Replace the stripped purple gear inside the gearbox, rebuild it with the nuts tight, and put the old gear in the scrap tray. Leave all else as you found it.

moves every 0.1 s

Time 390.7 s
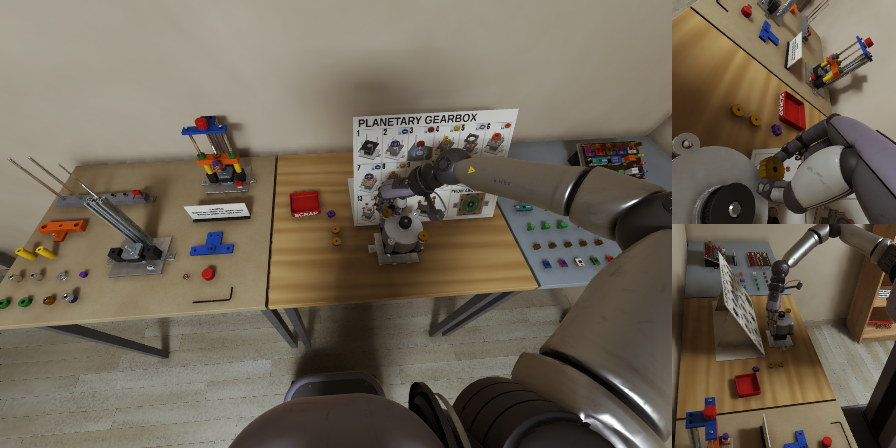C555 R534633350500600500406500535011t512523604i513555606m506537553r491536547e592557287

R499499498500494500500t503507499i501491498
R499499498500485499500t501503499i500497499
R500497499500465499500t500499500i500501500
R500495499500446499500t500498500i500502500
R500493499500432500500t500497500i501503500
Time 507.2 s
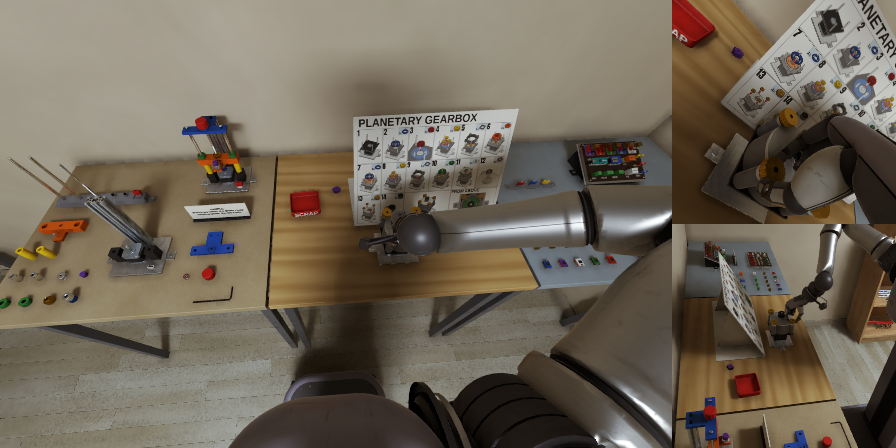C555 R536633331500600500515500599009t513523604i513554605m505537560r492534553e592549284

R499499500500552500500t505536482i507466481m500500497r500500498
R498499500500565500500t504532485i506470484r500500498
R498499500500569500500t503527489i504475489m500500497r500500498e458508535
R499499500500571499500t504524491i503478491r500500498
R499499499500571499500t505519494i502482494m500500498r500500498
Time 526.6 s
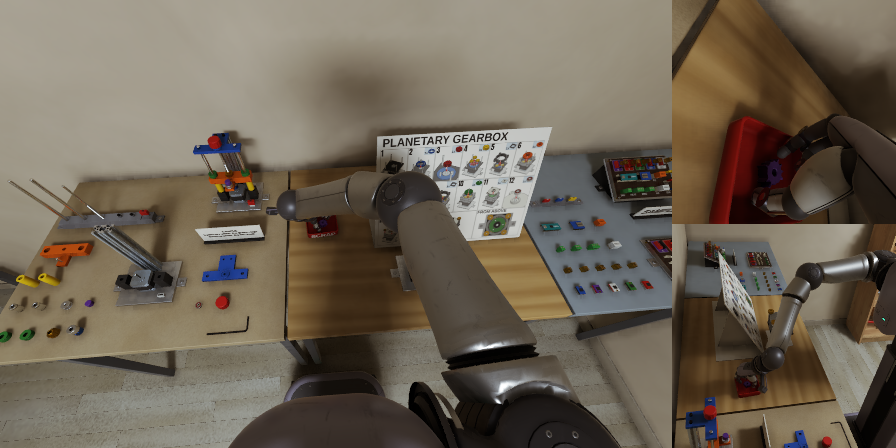C555 R493660360515598491545502589024t512514605i513564605m505537560r491534554e528572309

R499498499m500499502
R499492499
R499481499
R500466497501500501500
R501451493502500503500
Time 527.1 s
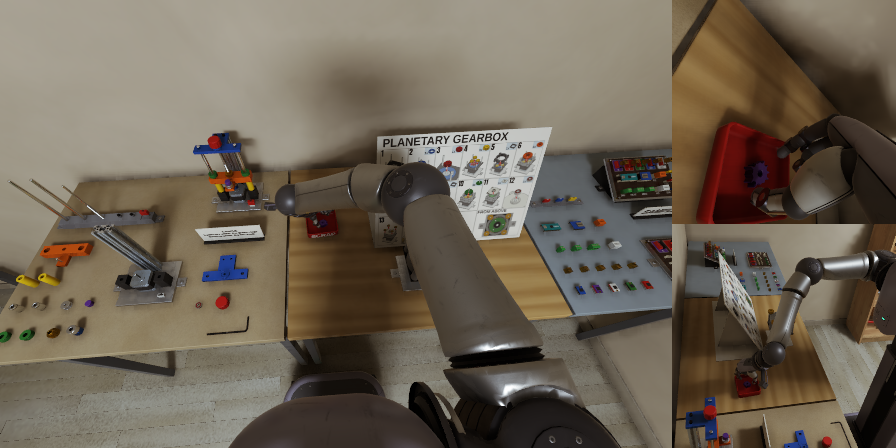C555 R493653360514599491545501589024t512514605i513564605m505536562r491534555e530569309

R502442487504500506500
R502440480504500507500
R502444476505500507500e532456493
R502450475504500507500
R502458477504500506500
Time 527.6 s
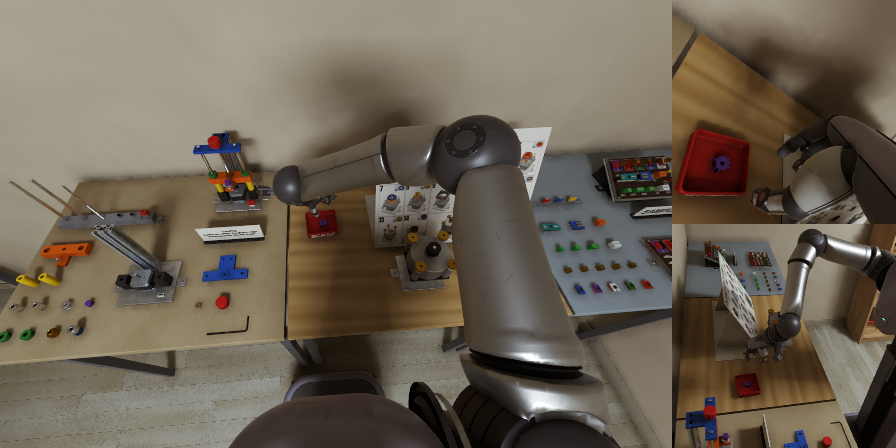C555 R493630353504600498544500590024t512514605i513564605m505536562r491534555e541550308

R502465480503500505500
R501475485
R500485491501500502500
hold
hold
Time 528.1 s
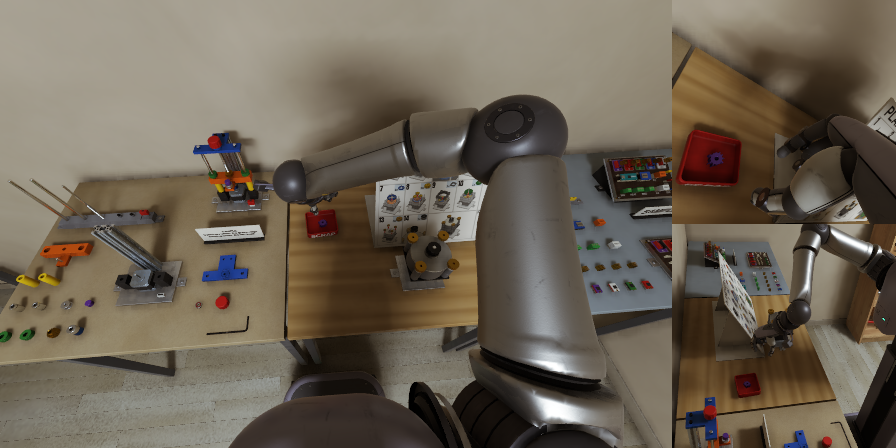C555 R494622348500600500545500590024t512514605i513564605m505536562r491534555e547543305

hold
hold
hold
hold
hold
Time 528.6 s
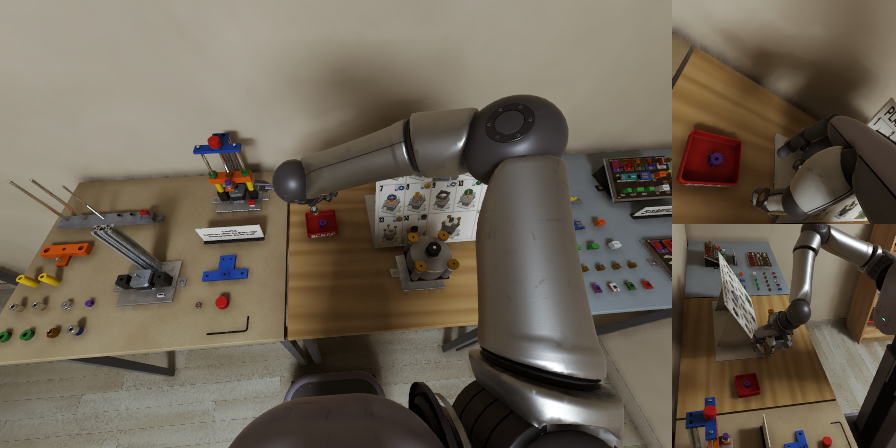C555 R494622348500600500544500590024t512514605i513564605m505536562r491534555e547543305

hold
hold
hold
hold
hold
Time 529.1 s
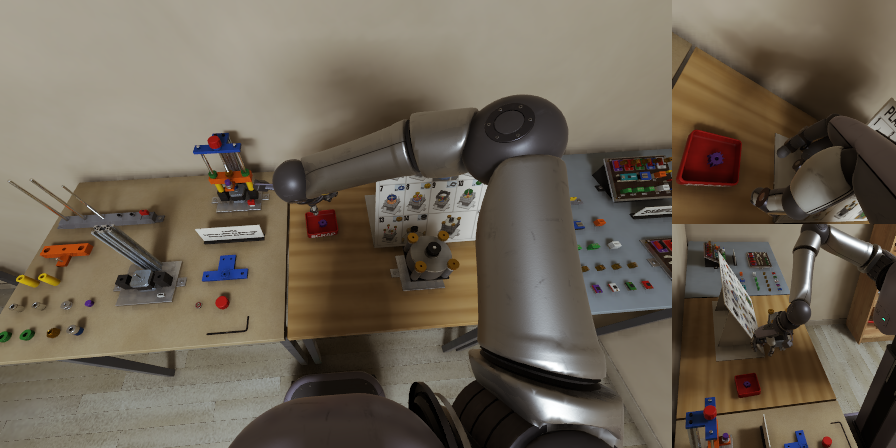C555 R494622348500600500544500590024t512514605i513564605m505536562r491534555e547543305

done
